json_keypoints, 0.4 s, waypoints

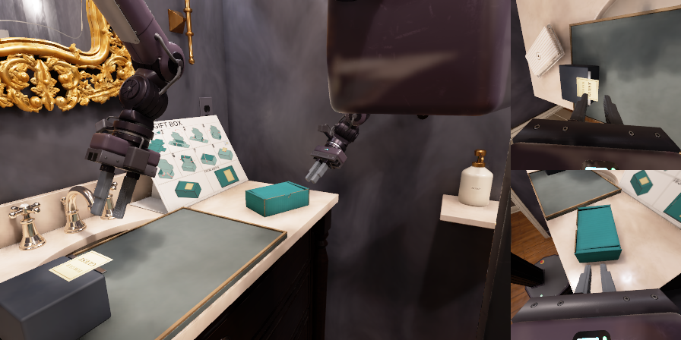R 469 -351 70, 17 72 -67, 97 -22 0, 16. L 441 293 157, -8 45 -89, 15 -88 -45, 29. Base. Camera -89 456 344, 69 -68 -24, -70 -71 -3
{"right": {"points": [448.6, -437.2, 150.6, 451.1, -346.6, 69.9, 486.3, -354.7, 70.0]}, "left": {"points": [449.9, 239.9, 264.4, 444.3, 271.9, 146.3, 437.2, 315.0, 168.5]}, "base": [0.0, 0.0, 0.000]}

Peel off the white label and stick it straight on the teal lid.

{"right": {"points": [432.9, -454.0, 150.9, 438.4, -363.5, 70.3, 473.3, -372.8, 70.3]}, "left": {"points": [450.3, 239.9, 263.8, 444.3, 271.8, 145.7, 437.3, 315.0, 167.8]}, "base": [0.0, 0.0, 0.037]}
